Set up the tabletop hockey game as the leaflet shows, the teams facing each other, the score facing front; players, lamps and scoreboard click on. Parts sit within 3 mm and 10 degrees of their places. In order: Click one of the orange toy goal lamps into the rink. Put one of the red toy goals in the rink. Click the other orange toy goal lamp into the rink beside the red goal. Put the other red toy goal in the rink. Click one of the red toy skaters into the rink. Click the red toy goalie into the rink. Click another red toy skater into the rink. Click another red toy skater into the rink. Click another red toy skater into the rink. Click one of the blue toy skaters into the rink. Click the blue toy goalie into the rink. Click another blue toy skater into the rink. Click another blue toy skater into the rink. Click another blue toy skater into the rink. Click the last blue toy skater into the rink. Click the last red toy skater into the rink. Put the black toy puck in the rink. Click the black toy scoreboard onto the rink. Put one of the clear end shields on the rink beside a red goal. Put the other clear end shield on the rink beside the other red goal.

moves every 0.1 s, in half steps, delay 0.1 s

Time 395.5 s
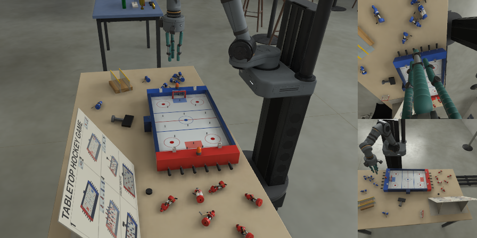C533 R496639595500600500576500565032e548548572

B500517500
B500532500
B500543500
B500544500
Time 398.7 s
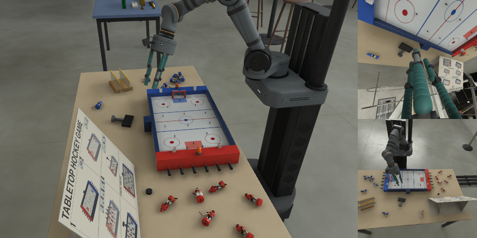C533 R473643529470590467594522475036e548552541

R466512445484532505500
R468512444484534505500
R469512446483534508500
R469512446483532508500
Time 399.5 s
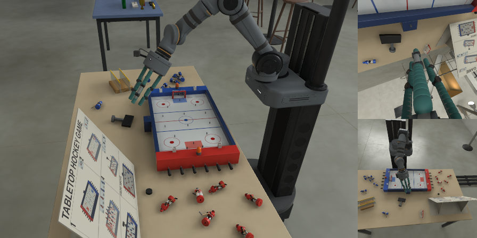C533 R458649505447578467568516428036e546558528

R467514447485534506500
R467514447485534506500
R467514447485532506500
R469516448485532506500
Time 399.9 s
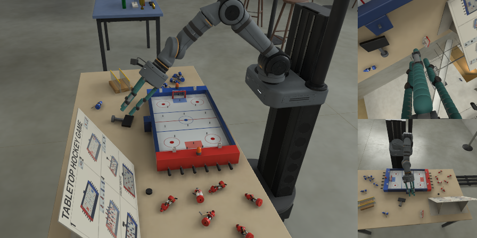C533 R450652494436571472547508412036e546565519

R467516450482534506500
R467516447482534506500
R469518448485534506500
R467520447485534506500
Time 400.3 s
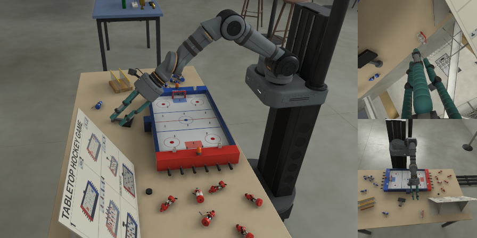C533 R443656483427566481523497403036e546576509

R467522450485534506500
R468524451485532506500
R469528456483532508500
R471530462483532508500
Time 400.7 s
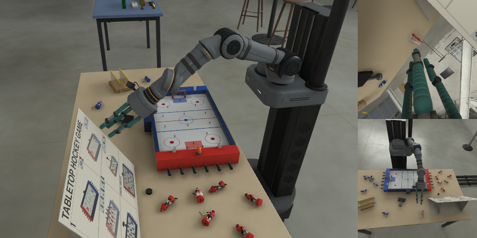C533 R436661472421561492499486401036e543589497

R473532465485530506500
R481526474488522504500
R488516484492514503500
R494506492
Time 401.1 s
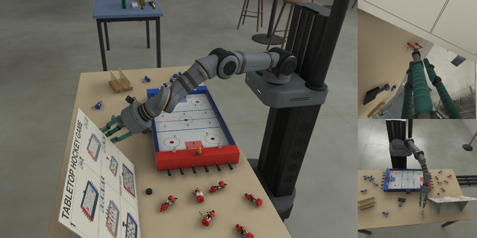C533 R430668465419558503478475406036e539603489

hold
hold
R500498500
R497500500
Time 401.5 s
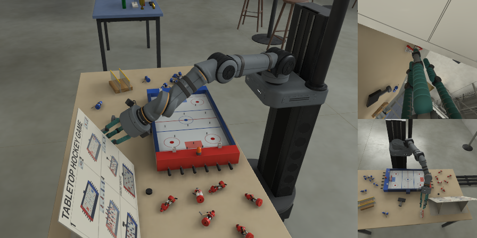C533 R430669464418557505476473407036e538605488

R488502497
R478508497
R474518499
R479524498
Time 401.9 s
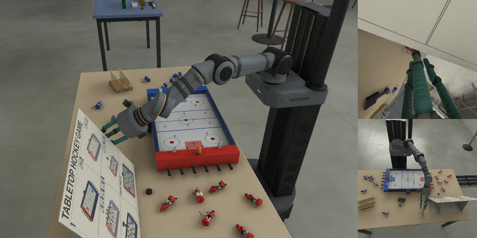C533 R426670464418557505476474407036e536607488

R483524498
R486522498
R488514501
R493508500498500501481
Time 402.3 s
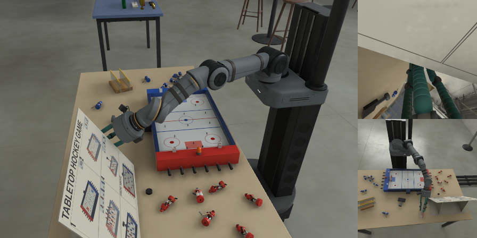C533 R423675464418557505476474407036e531612488

R496504498
hold
hold
R498500501
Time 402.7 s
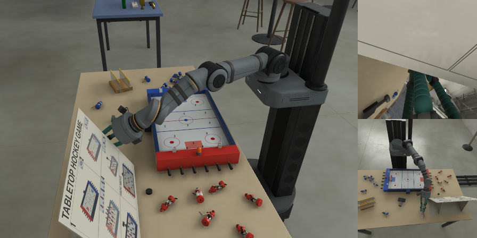C533 R422676464418557505476473407023e531614489

hold
R500500500500500500493
R500500500500500500504
R500496500
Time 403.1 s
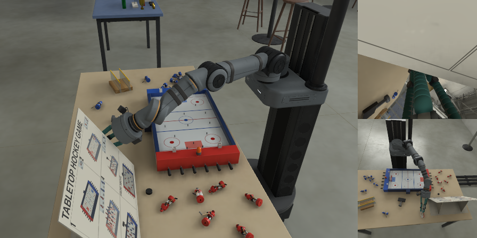C533 R422676464418557505476473407022e531614489

R500484500
R500470500
R500468500
R500472500
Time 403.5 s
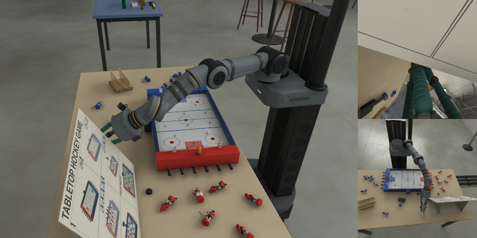C533 R422672464418557504476473407022e531611489

R500486500
hold
R500500500
hold
R502498503500502500500
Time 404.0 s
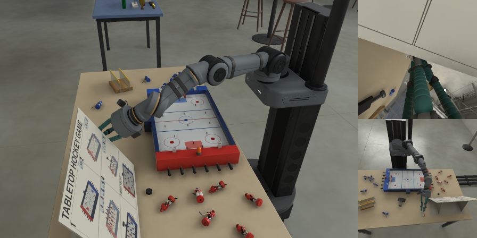C533 R422669464418557505476473407022e531608489

R521488522500510500500
R543480540500522500500
R560478553500530500500
R566488561502532499500
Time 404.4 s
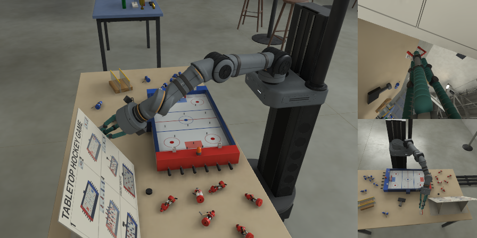C533 R428666469419557512467472410022e535605488

R566498568502534499500
R566504568502534499500
R569510565502534499500
R565518563502534499500
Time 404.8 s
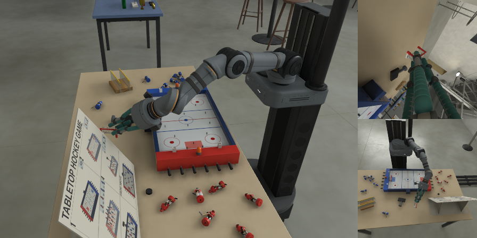C533 R443666483424557531447472420022e546600487

R555526553500530500500
R541530541502526499500
R525528524502516499500
R511524512500508500500
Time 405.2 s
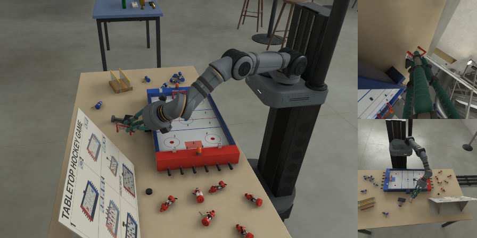C533 R454671492431557545432472432022e550601486

R504518505
R501510502
hold
hold
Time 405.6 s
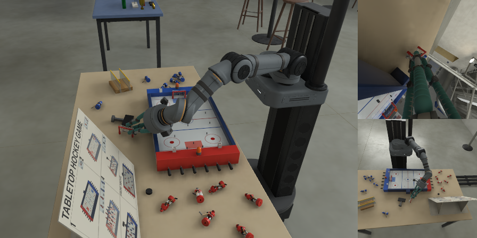C533 R455674493432557546431472433022e550604486

hold
R500502500500500497500
R500506500
R499508498
R499508498
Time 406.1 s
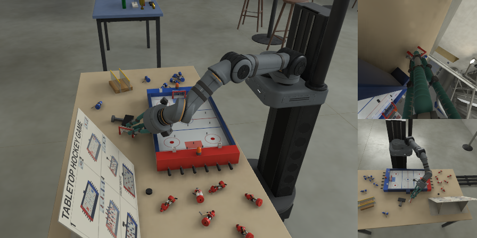C533 R455675493433558546431473433022e550604485

R500506500
R500504503
R501506502
R500508500
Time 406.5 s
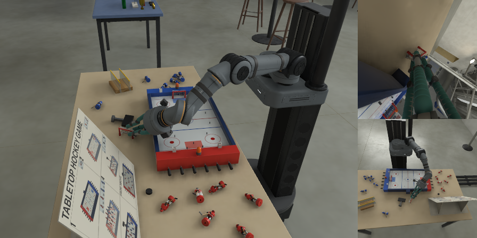C533 R455676493432557546431473433022e550605485

R500500500500500500500
hold
hold
hold
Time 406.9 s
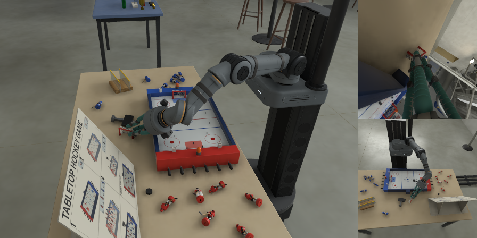C533 R455676493432557546431473433022e550605485

hold
hold
R500500500499500498511
hold
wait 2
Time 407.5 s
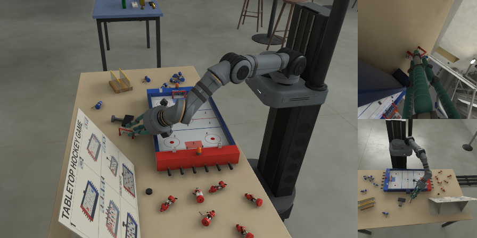C533 R455676493433558546431473433030e549604486

hold
R508492494500498500500
R520482487500494500540
R522476483500488497540
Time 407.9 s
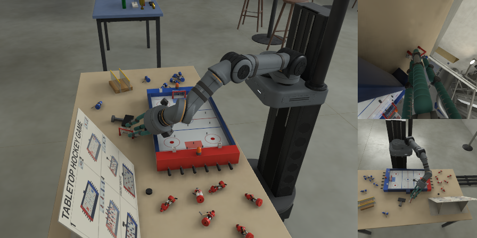C533 R456675493432558545431473432033e550604486

R516476488501480494540
R504482495500472493540
R499484498498466491540
R497484500500464490534
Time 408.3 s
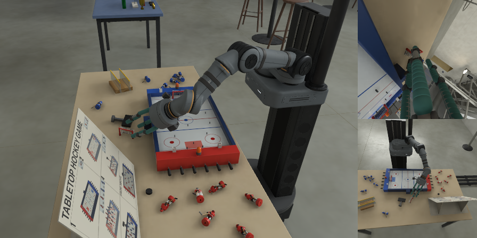C533 R459670490428561533443475421057e556595489

R494486499501464492500
R493488500500466493500
R491490502498466491500
R490490503500464490500
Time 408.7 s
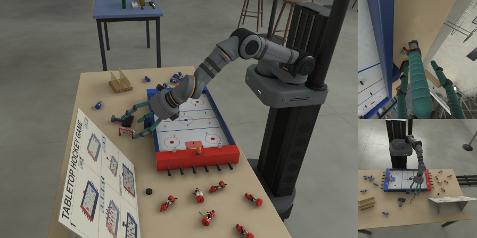C533 R457667490426566513465478409087e558587498

R488490504500464490500
R488492504498464491500
R488492504498464491500
R488492504498464491500
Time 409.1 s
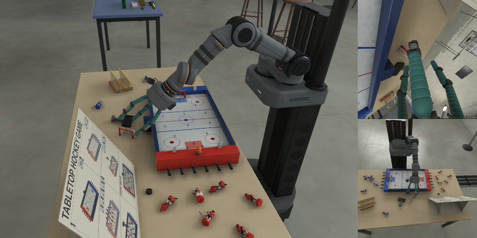C533 R455665491430571493489480403087e554579506

R488494504498464491500
R488496504498464491500
R486496505498466491500
R486498505500464490500
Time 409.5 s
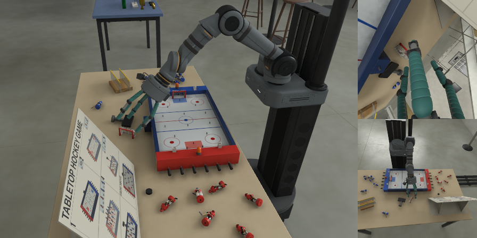C533 R453664491439575475514479403087e545572515

R486500505500464490500
R486500505497464490500
R486500505497464490500
R486502505498464491500
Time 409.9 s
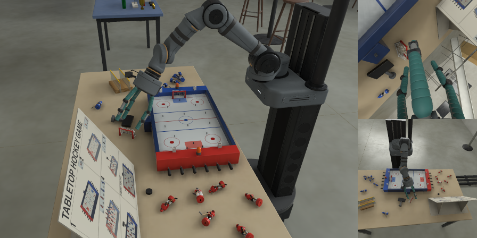C533 R451664492453579460538477410087e533568524

R488506504498464491500
R490508503498466491500
R491510502498468491500
R494508499498474494500
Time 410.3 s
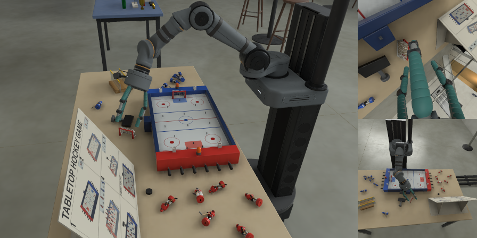C533 R448665493471581449558473423087e521572532

R496506498498482497500
R499504498499490498500
hold
hold
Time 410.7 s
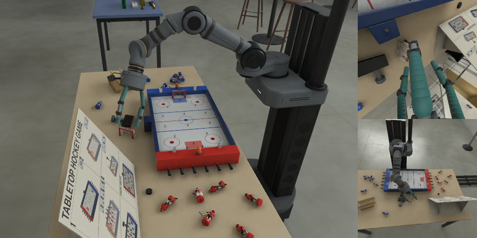C533 R448667493480582446566471431087e515577536

R498510497498500501500
R497522492497498502500
R496530491
R496532491
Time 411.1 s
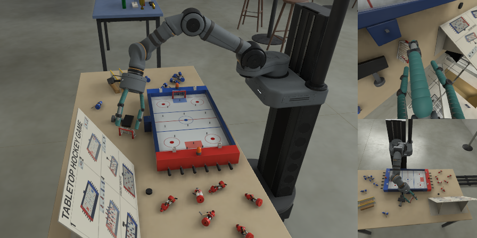C533 R448670492479581445567471432087e514579536

R497526490
R498520491
R498514494
R498508497500500500485
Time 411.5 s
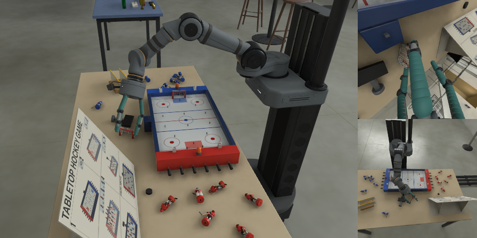C533 R447675490479581445567471432087e512583535

R499504498
hold
R500502500
hold
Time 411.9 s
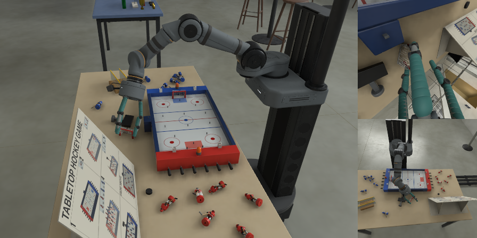C533 R447676490479581445568471432077e512584534

hold
R500502500500500500493
hold
R500498500
R500484500500500500504
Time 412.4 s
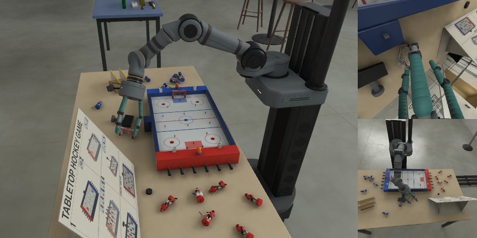C533 R447676490479581445568471432076e512584534

R500470500
R500466500
R500474500
R499486498
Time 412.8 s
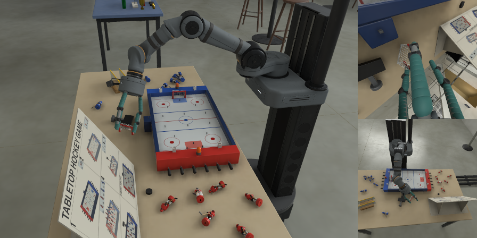C533 R447670490479581445567471432077e513581535

hold
hold
R500500500
R501498502500498500500
R507488500501488502500
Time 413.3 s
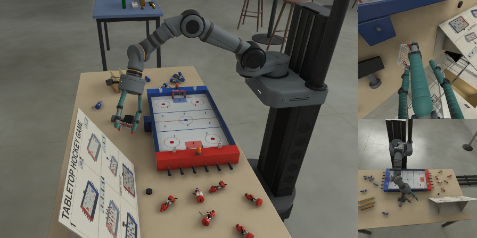C533 R447669490479581445568471432077e513580535

R510480497505478504500
R515476496508470507500
R516476495508466507500
R519480496508464507500
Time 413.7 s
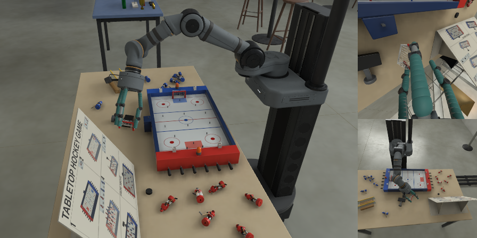C533 R449665489485582445578475442077e513579535

R519482496508464507500
R521484494506464508500
R525486494506464508500
R525488494508466507500
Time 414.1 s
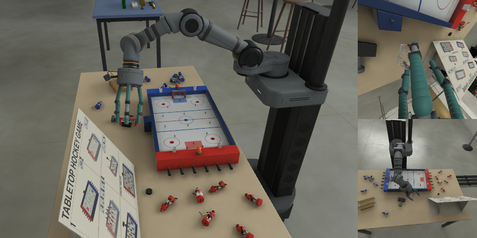C533 R453661488495585447592483464077e512579535

R525488494508466507500
R526490495506464505500
R528490494506464505500
R527492492506464505500
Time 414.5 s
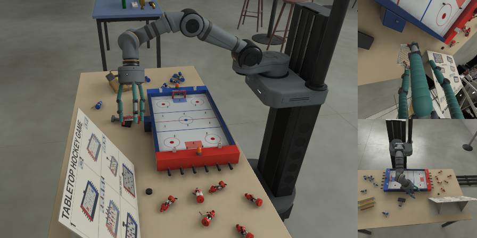C533 R458659487504588452599489489077e512579533

R527492492506464505500
R528494494506464505500
R528494494506464505500
R528494494505464504500
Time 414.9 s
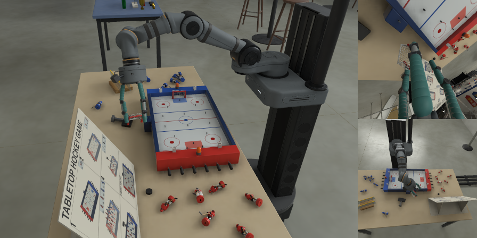C533 R464657485512590459598494516077e511581530

R528494494505464504500
R528494494505464504500
R528496494505464504500
R528496494505464504500
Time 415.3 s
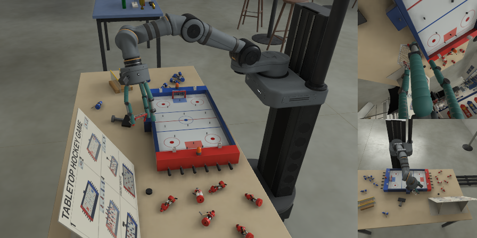C533 R470655483520593468590496542077e511583527

R528496494505462504500
R530496493505462504500
R530498493505464504500
R530498493507464502500
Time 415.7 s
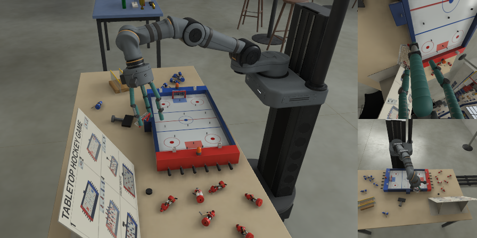C533 R476654482524594477575497566077e512585522

R528498494507464502500
R528498494506464501500
R529498496506464501500
R529500496507464500500
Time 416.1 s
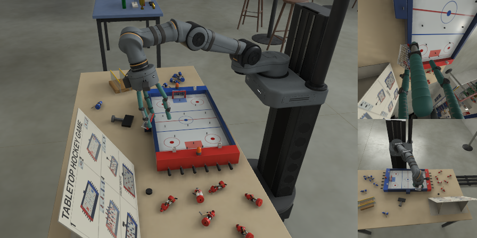C533 R482653480527596489554495584077e514587516

R528500494507462500500
R528500494506462501500
R529500496506464501500
R528498497507464500500
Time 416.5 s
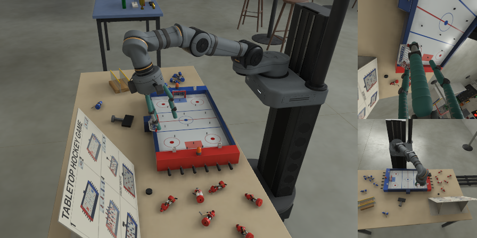C533 R488653478528596501528491596077e517589509

R528500494507464500500
R528502494507464500500
R529500496509464498500
R528500494508464497500
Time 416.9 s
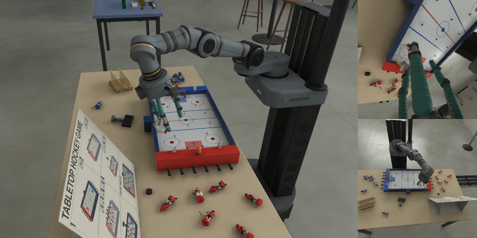C533 R494653477526596513501486599077e521588502

R528502494508464497500
R528502497509464498500
R526500495509464498500
R527502492508464497500
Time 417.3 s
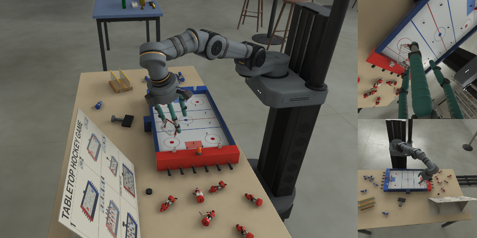C533 R499653476523594525474481595077e527587496

R525504494508464497500
R525504496510464497500
R525502496510464497500
R527504492509466496500
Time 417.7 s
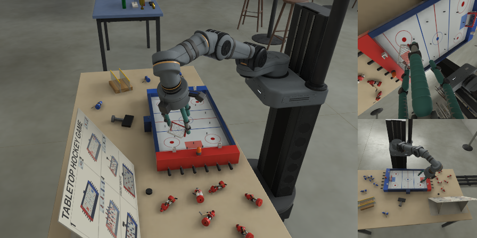C533 R505654474516592537448476582077e533586490

R525506494509466496500
R525508496512466496500
R524508495512466496500
R522512493512464496500
